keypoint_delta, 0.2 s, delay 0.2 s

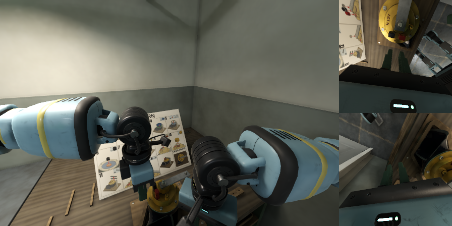R 78 366 181, 0 100 1, -89 -1 45, 18. L -80 325 248, -1 100 0, 41 1 -91, 18. Base. Camera 468, 0 34 94, 100 0 0

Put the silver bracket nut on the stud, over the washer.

R497502505501500499501500499 L497503505501499499501499499 B502501500
